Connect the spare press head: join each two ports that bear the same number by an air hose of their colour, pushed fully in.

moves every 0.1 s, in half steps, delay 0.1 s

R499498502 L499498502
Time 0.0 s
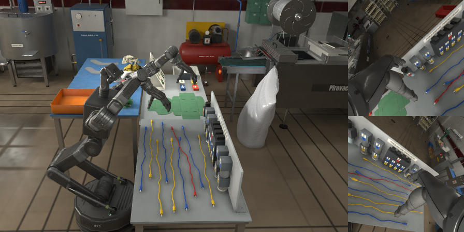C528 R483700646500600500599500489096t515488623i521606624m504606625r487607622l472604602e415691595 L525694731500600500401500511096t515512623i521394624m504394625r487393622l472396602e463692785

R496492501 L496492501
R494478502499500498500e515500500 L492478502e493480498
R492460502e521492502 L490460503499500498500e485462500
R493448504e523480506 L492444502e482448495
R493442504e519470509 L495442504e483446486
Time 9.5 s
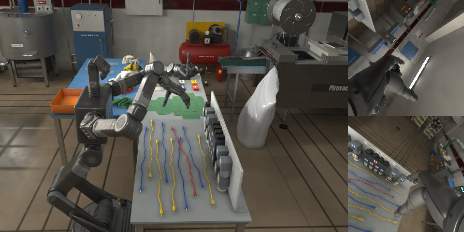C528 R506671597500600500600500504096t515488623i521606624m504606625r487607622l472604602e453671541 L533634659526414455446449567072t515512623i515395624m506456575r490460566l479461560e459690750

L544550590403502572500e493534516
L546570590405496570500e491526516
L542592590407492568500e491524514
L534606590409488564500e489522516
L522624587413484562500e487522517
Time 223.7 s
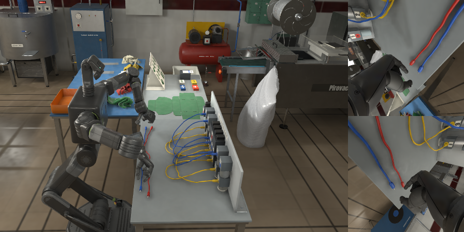C528 R458776579473566430591540502013t515527624i515566625m506544574r490540566l479539559e451698542 L453775739468566568409460497012t515472625i516434626m506456574r490460566l479461560e425701774

hold
hold
R512508501500500496500 L510508500500500496500t500497499i500503499 B499500500
R502510498501500486500t501508498i501493498m500500499r500500499l500500499 L500512500501500486500t500492498i500508498m500500499r500500498l500500499
R502518498501500478500t500501500i500499500m499500500r500501500l500501500 L498520500501500478500t500496499i500504499m500500501r500500499
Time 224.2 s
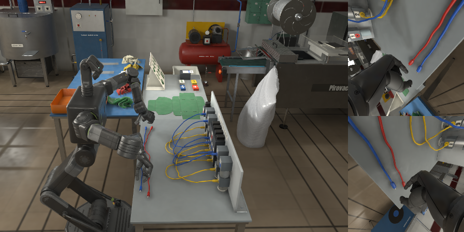C528 R461778579474566430592538502011t515528624i516565625m506544574r490540566l479539559e451699542 L456778739470567568407462497008t515470624i516437625m506456574r490460566l479461560e424702773

R508524500501500472500t501507499i501494499m500500499 L504528500501500472500t501491498i501508498m500500498r500500498l500500498
R516530501501500470500t501516495i502485495m500500497r500501498l500501498 L512532501501500470500t500504501i500496501m500500501r500500501l500500501
R512528499499500470500t500501500i499500500m500500501r500500501l500499500 L510530500501500470500i499496501
R504528498499500470500t501509497i501492497m500500499r500500499l500500499 L504528500501500470500
R496526500501500470500t499489503i498510503m500500502r500499501l500500501 L498528500501500472500e494542500
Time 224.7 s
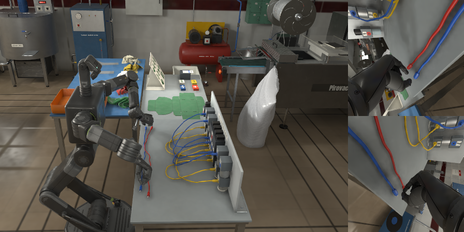C528 R464785579492571430599514502000t516538622i516557623m506544573r490541565l478539559e453707545 L458785739487571569401487496008t515470624i515437625m506456574r490460566l479461560e425708773

R494528500501500476500m500500501r500500501 L494530500501500478500e492544500
R496528500501498484500 L494528500501500484500e492538500
R498524500i499504501 L498522500e494526500
R498520496500500498500t503499501 L500516498500500496500e492522502
R500516492l501499501 L502508498
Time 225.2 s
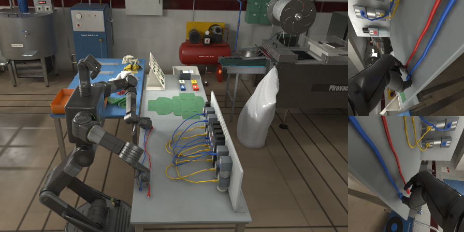C528 R463790580501572430600501503009t508529623i515563625m506544574r490541566l478540559e454713548 L457791740497572569400499496009t515471624i515437625m506456574r490460566l479461560e423717773

Rt508502501i500499500 Lt500497500i500501501
R504512492t508501501i501496501 Lt501494500i501503501
hold
Rt508501501i501495500 Lt501495500i501506500
Ri500493500 Lt501500500i501507500
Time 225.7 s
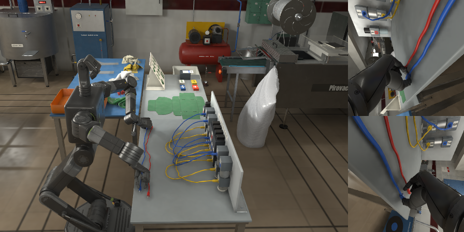C528 R463791580501572430600501503010t512527625i516559626m506544574r490541566l479539560e454713548 L457791739497572570400501496004t515467625i515439626m506456574r490460566l479461560e423718773

Lt501493498i501508497m500500499r500500499l500500499
Ri501495500 Lt502480493i503519492m500500497r500500497l500500498
Rt501508498i501493497l500500499 Lt504468486i506529485l501500497
Rt502521494i503482492m500500497r500500497l500500498 Lt504468485i507532483m500500497r500500497
Rt503532488i506471484l501500497 Li507533482m500500497r500500497l501499497
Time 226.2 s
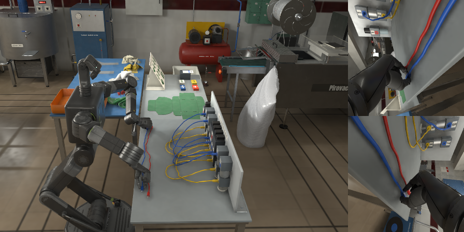C528 R464791579502572430600500503005t515530624i516555626m506544574r490541566l479539559e454713548 L458791739497572570400501496001t515464624i516441626m506456572r490460563l479461557e423718773

Rt504533486i507467481m500500497r500500497 Li507533483m500500497
Ri507466481m500500497r500500497l501501497 Lm500500497r500500497l500500498
Rm500500497r500500497 Lm500500497r500500497l500500498
Rm500500497r500500497l500500498
Rm500500497r500500497l500500498 Lm500500497r500499497l500499498
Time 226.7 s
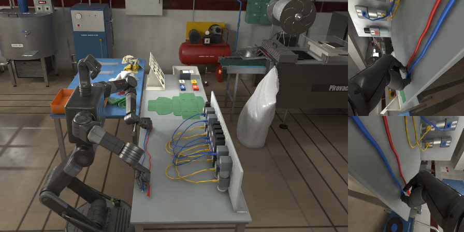C528 R464791579502572430600500503003t514532624i516555626m506544568r490540561l479539555e454713548 L458791739497572570400501496000t514464624i516441626m507456567r491460559l479460554e423718773

hold
R500498496500500506500m500500497r500501497l500501498 L502496498500500508500
R510480500499500514500 L510480498499500514500m500500497r499499499l500499498
R516456503499500524500m500500497l500501498e497450488 L514456497499500524500
R512434503499500532500t503524491i505472486m500500497r499501498e493430482 L512434497499500532500t503477490i505527487m500499498r499499499
R502424502500500538500t503516495i504479491l500501498e485426477 L502424494498500538500t503485495i504519493m500499498r500499498
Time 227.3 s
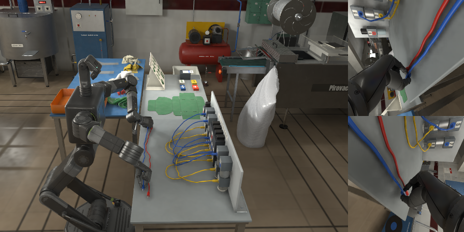C528 R465786580494571430599511503003t514532624i516555626m506544564r490541558l479540552e453705546 L459786739489571570401489496001t515464624i516441626m507456563r490458557l478458551e423712774

R498420500500500540500t502513496i503482493m500501498 L498420490498500540500t502487496i503517494m500499499
R494420496498500540500r500501499l500501499 L495418488498500540500r500499499
R488422491498500538500t502515495m500501500r500502499 L491420486498500538500
R482428489498500534500 L485428481498500534500t502485495e514460493
R479440485501500528500 L479440479499500530500t502483494i502517493e516462491
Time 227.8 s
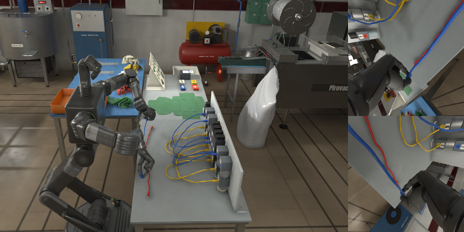C528 R463766579472565429590543503004t515531624i519554626m506545562r490543556l478542550e448691540 L458766737467565568410457497003t515466624i516441626m507455562r490457555l478458551e425701773

R481462485499500520500t503516496 L481460485499500520500t502484495i502516494e512468491
R488480491 L488480491
hold
hold
Lm500500501
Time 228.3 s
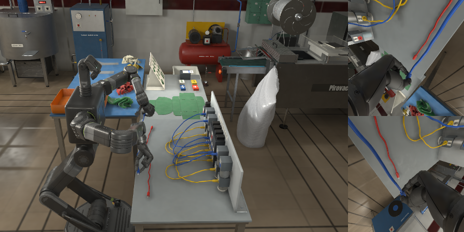C528 R460759577465561429585553503005t515530624i519554626m506545563r490543555l478542550e445688537 L454759734460561568415447497002t515466624i516441626m507455562r490457555l478458551e426697772

hold
Rt504516495
hold
R500502500 L502500500
hold
